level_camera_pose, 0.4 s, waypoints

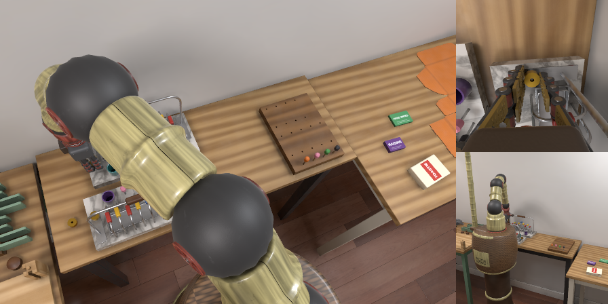R -319 977 443, 0 100 6, -38 -6 92, 24. Base. Camera 1005, 9 89 45, 99 -10 0
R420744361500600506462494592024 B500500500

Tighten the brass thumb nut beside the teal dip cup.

R420744360499600506527494596039
